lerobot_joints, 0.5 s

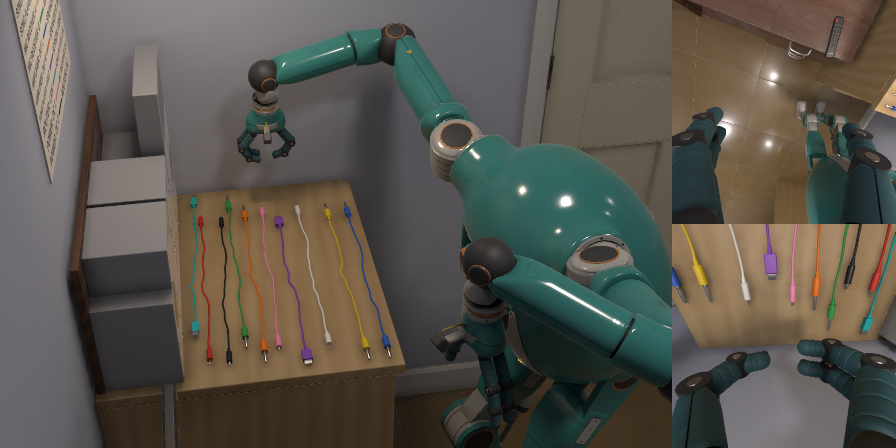R joints 99 123 -87 96 99 -81 11, 347 -639 133, -2 -16 -99, 97 -26 2, 26, tips 0 -22 130, 12 21 131, -12 21 131. L joints 110 101 -53 123 -61 105 -35, 366 311 261, 0 0 -100, 0 -100 0, 126, tips 0 75 145, 12 -74 147, -12 -74 147. Torso joints 402. Base. Camera 980 1171 1305, -33 -74 -58, -91 42 -1
{"right_j1.pos": 99.2, "right_j2.pos": 122.9, "right_j3.pos": -87.2, "right_j4.pos": 95.7, "right_j5.pos": 99.3, "right_j6.pos": -80.8, "right_j7.pos": 10.7, "right_grip.pos": 21, "right_thumb_x.pos": 0.0, "right_thumb_y.pos": -22.3, "right_thumb_z.pos": 129.7, "right_index_x.pos": 11.5, "right_index_y.pos": 21.0, "right_index_z.pos": 130.8, "right_middle_x.pos": -11.5, "right_middle_y.pos": 21.0, "right_middle_z.pos": 130.8, "left_j1.pos": 109.9, "left_j2.pos": 100.7, "left_j3.pos": -53.3, "left_j4.pos": 122.6, "left_j5.pos": -60.6, "left_j6.pos": 105.2, "left_j7.pos": -35.3, "left_grip.pos": 100, "left_thumb_x.pos": 0.0, "left_thumb_y.pos": 75.1, "left_thumb_z.pos": 145.4, "left_index_x.pos": 11.5, "left_index_y.pos": -74.0, "left_index_z.pos": 146.6, "left_middle_x.pos": -11.5, "left_middle_y.pos": -74.0, "left_middle_z.pos": 146.6, "t1.pos": 402.3, "forward.pos": 0.0, "left.pos": 0.0, "turn_left.pos": 0.0}

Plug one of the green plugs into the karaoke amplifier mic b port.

{"right_j1.pos": 93.8, "right_j2.pos": 106.4, "right_j3.pos": -91.3, "right_j4.pos": 79.0, "right_j5.pos": 99.8, "right_j6.pos": -69.4, "right_j7.pos": 9.5, "right_grip.pos": 21, "right_thumb_x.pos": 0.0, "right_thumb_y.pos": -22.6, "right_thumb_z.pos": 129.9, "right_index_x.pos": 11.5, "right_index_y.pos": 21.5, "right_index_z.pos": 130.9, "right_middle_x.pos": -11.5, "right_middle_y.pos": 21.5, "right_middle_z.pos": 130.9, "left_j1.pos": 109.9, "left_j2.pos": 100.7, "left_j3.pos": -53.3, "left_j4.pos": 122.6, "left_j5.pos": -60.5, "left_j6.pos": 105.2, "left_j7.pos": -35.3, "left_grip.pos": 100, "left_thumb_x.pos": 0.0, "left_thumb_y.pos": 75.1, "left_thumb_z.pos": 145.4, "left_index_x.pos": 11.5, "left_index_y.pos": -74.0, "left_index_z.pos": 146.6, "left_middle_x.pos": -11.5, "left_middle_y.pos": -74.0, "left_middle_z.pos": 146.6, "t1.pos": 402.4, "forward.pos": 0.0, "left.pos": 0.0, "turn_left.pos": 0.0}
